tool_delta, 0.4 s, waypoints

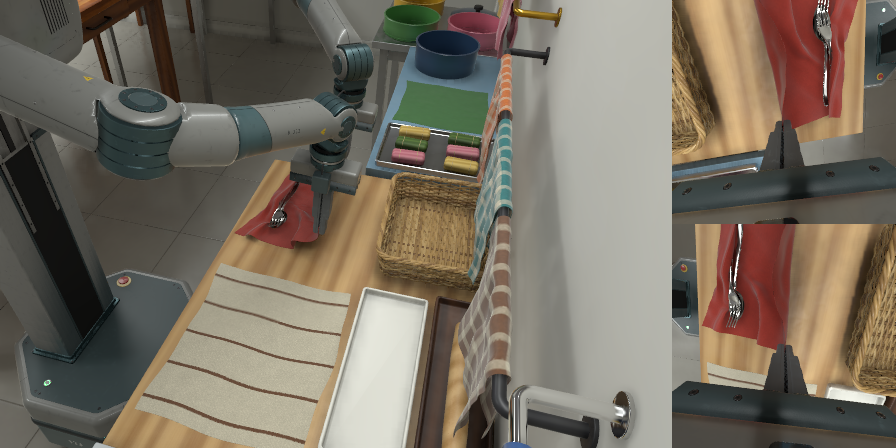R -11 721 798, -7 100 1, 97 7 -25, 2. L 31 722 1023, -7 100 2, -97 -7 25, 2. Base. Camera 1616, 2 67 75, 100 -3 0

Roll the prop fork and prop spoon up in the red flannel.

R500539539499500500498 L500462539501500500499 B500500500
